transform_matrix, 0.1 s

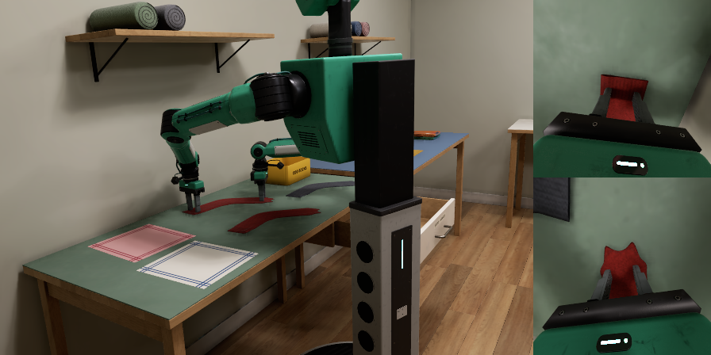R 648 -73 819, 1 0 -100, -74 67 -1, 40. L 723 224 816, -1 0 -100, 98 22 -1, 40. Base. Camera -1016 1015 1387, 81 -54 -24, -57 -82 -6
right matrix: -0.668 -0.744 0.009 0.648 -0.744 0.668 -0.003 -0.073 -0.004 -0.009 -1.000 0.819; gripper: 0.040
left matrix: -0.216 0.976 -0.013 0.723 0.977 0.215 -0.004 0.224 -0.001 -0.014 -1.000 0.816; gripper: 0.040
base: 0.000 0.000 0.000

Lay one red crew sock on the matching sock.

right matrix: -0.668 -0.744 0.009 0.648 -0.744 0.668 -0.004 -0.073 -0.003 -0.010 -1.000 0.816
left matrix: -0.215 0.976 -0.012 0.723 0.977 0.215 -0.004 0.224 -0.001 -0.013 -1.000 0.813
